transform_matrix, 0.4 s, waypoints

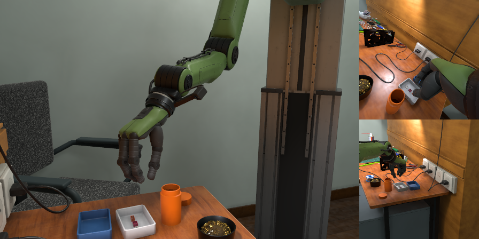R 596 -216 97, 17 13 -98, 93 -33 12, 16, tips 15 31 124, 23 62 125, 6 62 125, -10 40 66. Camera 1073 99 323, -88 -44 -20, -45 90 0
matrix: 0.310 0.935 0.173 0.596 0.933 -0.334 0.133 -0.216 0.182 0.120 -0.976 0.097; gripper: 0.016; thumb: 0.015 0.031 0.124; index: 0.023 0.062 0.125; middle: 0.006 0.062 0.125; ring: -0.010 0.040 0.066

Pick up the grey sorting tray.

matrix: 0.312 0.936 0.161 0.595 0.933 -0.334 0.137 -0.215 0.182 0.108 -0.977 0.067; gripper: 0.011; thumb: 0.015 0.034 0.124; index: 0.023 0.061 0.125; middle: 0.006 0.061 0.125
